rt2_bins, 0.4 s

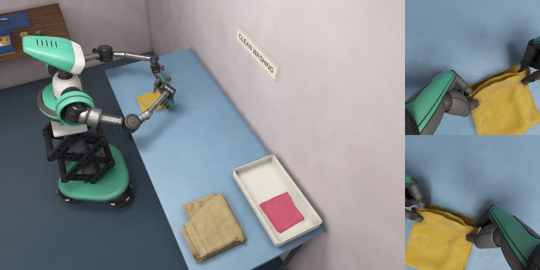R 571 -67 830, -59 45 -68, 74 -5 -67, 0, tips 15 40 125, 16 54 126, 6 45 63, -10 43 56, -22 42 51. L 577 70 828, -63 -37 -68, -74 4 67, 0, tips 15 -38 124, 17 -52 125, 6 -45 63, -10 -43 56, -22 -42 51. Base. Camera 166 -1518 2320, 28 57 -77, 91 -42 2

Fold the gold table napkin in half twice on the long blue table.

0 131 127 128 128 128 128 255 124 95 143 121 161 144 128 127 137 128 125 136 129 126 134 131 128 128 129 128 128 255 124 158 142 122 97 144 128 128 135 128 130 136 128 129 132 128 128 128
